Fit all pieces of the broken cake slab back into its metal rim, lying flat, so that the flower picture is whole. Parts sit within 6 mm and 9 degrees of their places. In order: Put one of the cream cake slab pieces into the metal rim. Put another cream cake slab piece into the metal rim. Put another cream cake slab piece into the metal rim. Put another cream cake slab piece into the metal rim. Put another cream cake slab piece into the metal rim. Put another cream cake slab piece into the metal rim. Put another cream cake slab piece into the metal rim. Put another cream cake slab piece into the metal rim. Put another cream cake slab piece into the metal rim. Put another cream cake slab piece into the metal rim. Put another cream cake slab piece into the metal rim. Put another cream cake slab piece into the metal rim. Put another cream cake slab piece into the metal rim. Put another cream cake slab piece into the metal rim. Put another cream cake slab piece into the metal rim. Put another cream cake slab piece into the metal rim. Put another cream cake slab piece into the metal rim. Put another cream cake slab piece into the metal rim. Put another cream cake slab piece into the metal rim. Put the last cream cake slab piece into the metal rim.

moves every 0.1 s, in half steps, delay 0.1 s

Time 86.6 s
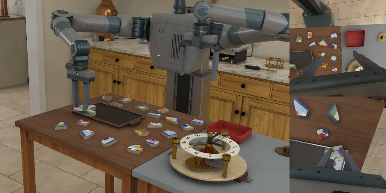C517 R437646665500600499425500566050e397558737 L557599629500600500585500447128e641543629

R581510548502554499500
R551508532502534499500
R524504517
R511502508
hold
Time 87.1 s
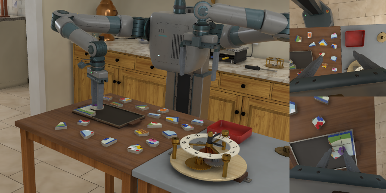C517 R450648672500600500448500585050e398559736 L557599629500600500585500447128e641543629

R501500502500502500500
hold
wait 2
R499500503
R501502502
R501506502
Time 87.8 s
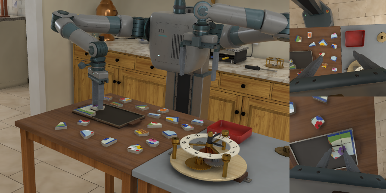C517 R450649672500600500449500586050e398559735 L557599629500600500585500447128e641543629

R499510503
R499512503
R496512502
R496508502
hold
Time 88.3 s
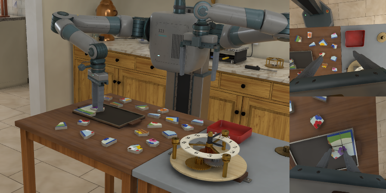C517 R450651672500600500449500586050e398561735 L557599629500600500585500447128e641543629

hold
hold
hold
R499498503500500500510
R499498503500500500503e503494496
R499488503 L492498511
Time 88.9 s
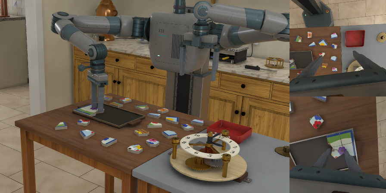C517 R450651672500600500449500586053e398561735 L557599629500600500585500447128e641544629

R501468502 L475498525500502500500
R497438504 L447498546500504500500
R489406506 L415498571500508500500e408466471
R465382511 L393498592500510500493e377456467
R432368522 L378498607500512500500e353450469
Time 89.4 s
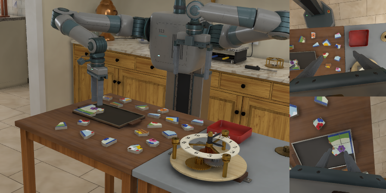C517 R449640672500600500448500586053e398553738 L547599637500600500583500445121e630539625

R398362533 L370498613500512500493e338452475
R370360541 L367498617500512500500e326456483
R357360546 L367498617501512502493e321462495
R349360548 L369498616501512502500e320464506
R349360548500500500500 L369506616501512502493e319472516
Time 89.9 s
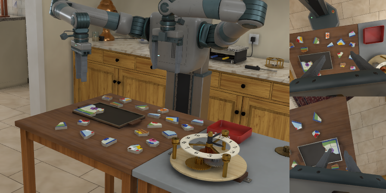C517 R425613679500600500449500586053e392542758 L521599659501600500579499438107e597530622

R349362548 L370518613501512502500e317482526
R352376548 L368544614501512502493e314502532
R353400548 L370576613501512502500e312526538
R368430542 L370606613501512502493e310550543
R393460533 L370624613501512502500e312570551
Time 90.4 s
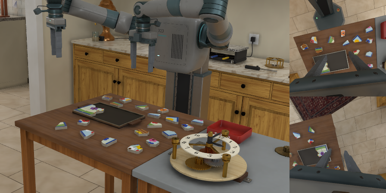C517 R396591688501600500449501586053e391538772 L495608680501600499573499432086e560530628

R426482523 L372634610501512502493e321582560
R459494512 L378638607501510502500e333590569
L396638591500510504493
L424636567
L453622540500504504500
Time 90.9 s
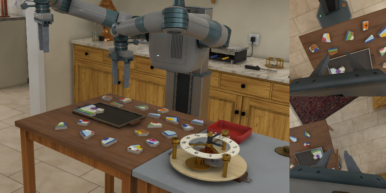C517 R386589690501600500449500586053e390538774 L472634700501600500569499427072e528546640

L479600520
L492568506
L501538502
L501516502500500500497
hold
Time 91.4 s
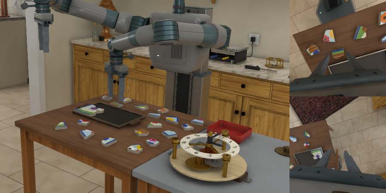C517 R386589690500600500449500586053e390538774 L469648702500600500568500427068e524555642

hold
hold
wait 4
R507496501 L504496500
hold
hold
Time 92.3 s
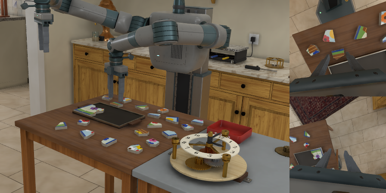C517 R386589690500600500449500586053e390538774 L469648702501600500568500427069e524555642

R504496500 L504498500
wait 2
L503504501
L503508501
L504518498
L504524498499502503500
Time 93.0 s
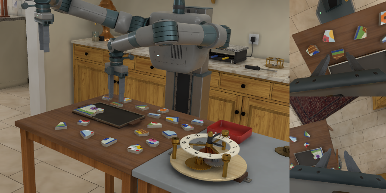C517 R386589690500600500449500586053e391538774 L469649702501600500568500427069e524556642

L504528498
L503526501
L503520501500500500500
L503512501
hold
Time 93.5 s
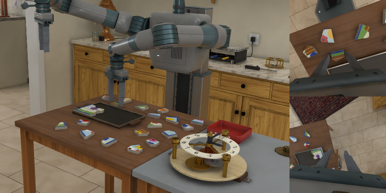C517 R386589690500600500449500586053e391538774 L469654702500600500568500426069e523559642

hold
L503500501500500500483
hold
hold
hold
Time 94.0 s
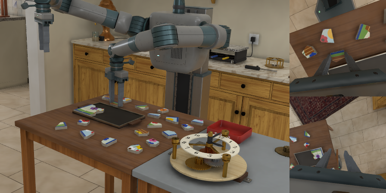C517 R386589690500600500449500586053e391538774 L470654702500600500568500426056e523559642

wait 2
L503488501
L503476501
L502460499500496500500
L499450494500490500500
L495456482500468500500e512470493
L491468471500444500500e512474493
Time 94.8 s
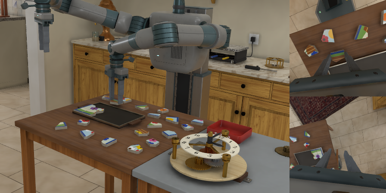C517 R386589690500600500449500586053e391538774 L469649701500600500570500428056e524555642

L488484456500420500500
L486492448500404500500
L484496443498394501500
L483496441498390501500
L483498441498390501500
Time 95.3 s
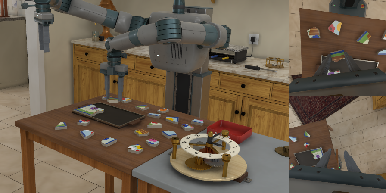C517 R386589690500600500449500586053e391538774 L466646693501600500597499477056e528553639

L485498440498390501500
L484498439499388503500
L484498439499388503500e513494491
L482498440499388503500e513494491
L482498440500388500500e509492495
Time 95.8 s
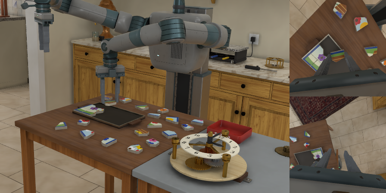C517 R386589690500600500449500586053e391538774 L463646681500600500587500549056e531552637

L483496441500388500500
L482496440500388500500
L482496440498390501500
L482498440498390501500
L485498440498390501500
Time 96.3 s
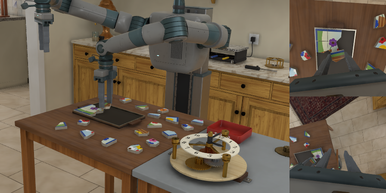C517 R386589690500600500449500586053e391538774 L459646669500600500530500595056e532551636

L485498440498388501500
L485500440499388503500
L483502441499390503500
L485506445499396503500e493502504
L486508451500408500500e490502507
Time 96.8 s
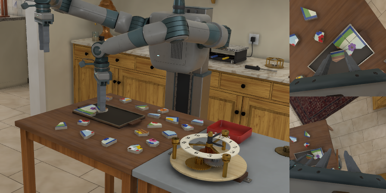C517 R386589690500600500449500586053e391538774 L455647658500600500458500591056e533551636

L490508464500432500500
L495506478500458500500
L499504489498480501500
hold
hold
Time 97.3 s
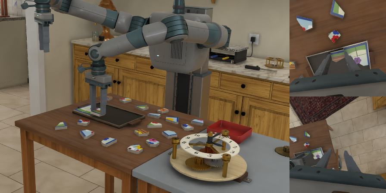C517 R386589690500600500449500586053e391538774 L453648652500600500427500569056e532550637

hold
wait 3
L503498501502498499500
L503502501502496499500
L503504501
L503508501
